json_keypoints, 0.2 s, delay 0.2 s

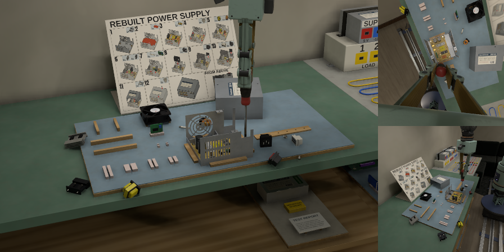R 727 526 232, 2 2 -100, 59 -81 0, 30. Base. Camera -223 1558 816, 67 -59 -46, -67 -74 -3
{"arm": {"points": [724.9, 523.6, 351.9, 712.2, 546.1, 232.1, 741.7, 505.3, 231.8]}, "base": [0.0, 0.0, 0.000]}

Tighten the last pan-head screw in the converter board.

{"arm": {"points": [733.6, 519.5, 351.6, 715.6, 531.0, 231.8, 752.8, 513.4, 231.6]}, "base": [0.1, 0.1, 0.000]}
